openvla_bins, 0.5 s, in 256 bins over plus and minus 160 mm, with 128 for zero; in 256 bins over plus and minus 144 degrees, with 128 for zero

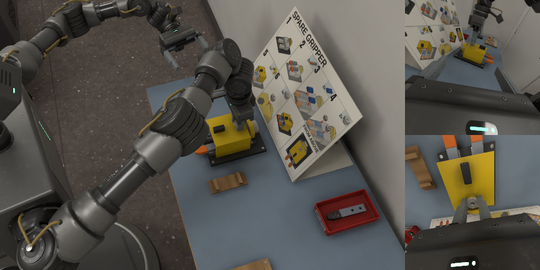R 103 -36 1333, 5 55 84, -34 -78 53, 24. L -31 -239 1435, 52 77 -38, -85 43 -29, 110. Base. Camera 1190, -5 -55 -84

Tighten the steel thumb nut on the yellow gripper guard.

127 129 128 128 130 131 0 128 128 128 128 128 128 255 128 128 128
